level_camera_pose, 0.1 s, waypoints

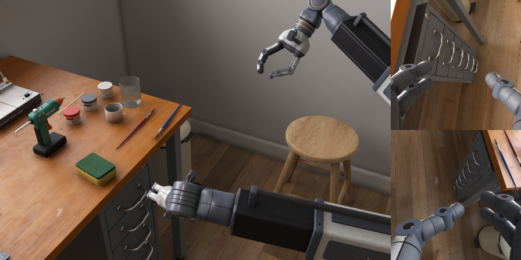R 217 673 1170, -56 73 -38, -77 -30 57, 20, tips 0 1 140, 12 38 147, -12 38 147. L -81 836 805, -20 73 65, 81 50 -30, 66, tips 0 47 146, 12 -37 147, -12 -37 147. Camera 1570, -1 60 80, 100 2 0
R554668543444573462423470557020t500500500i500500500m500500500 L480709451480573565581550470066t500500500i500500500m500500500

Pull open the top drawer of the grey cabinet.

R554668542444573462423470557019 L472727469466571562568564463040t500484500i500512500m500512500
